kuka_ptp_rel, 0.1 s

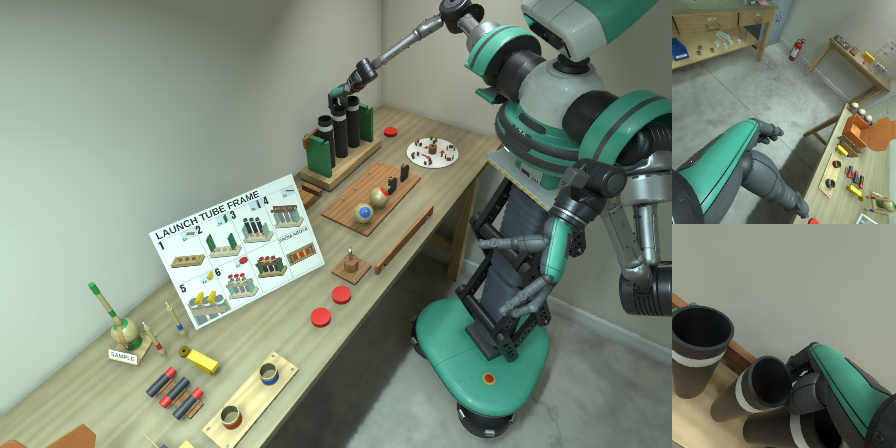R joints 61 110 -92 98 -130 37 -106, 295 -689 186, 4 -5 -100, 56 -82 6, 7, tips 15 36 125, 21 58 126, 4 57 126, -13 56 122, -28 54 108. L joints 21 43 15 135 37 -111 120, 440 340 452, 72 -43 -54, -21 -88 42, 96, tips 15 12 123, 21 -106 124, 4 -106 125, -13 -107 122, -28 -104 102. Torso joints 436. Base. Camera 843 682 1057, -24 -67 -70, -91 40 -6

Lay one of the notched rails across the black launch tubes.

R: PTP_REL {A1 0.00, A2 0.03, A3 -0.21, A4 -0.07, A5 -0.12, A6 -0.43, A7 0.30}
R: GRIP(0.0)
R: SET_thumb({thumb_x 0.0, thumb_y -8.1, thumb_z 2.5})
R: SET_index({index_x 0.4, index_y 5.5, index_z 2.0})
R: SET_middle({middle_x 0.0, middle_y 2.0, middle_z 1.0})
R: SET_ring({ring_x 0.0, ring_y 1.0, ring_z 0.5})
